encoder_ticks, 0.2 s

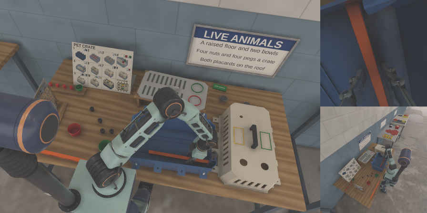R joints 42 48 -22 103 32 45 5, 284 -366 36, 1 20 -98, -100 -1 -1, 36. Torso joints 314. Base. Camera -221 -220 1192, 58 6 -81, 17 -98 5
2529,2599,1799,3223,2417,2565,2104,36,314,0,0,2048

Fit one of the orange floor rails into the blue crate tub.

2506,2576,1794,3264,2420,2509,2108,36,314,0,0,2048
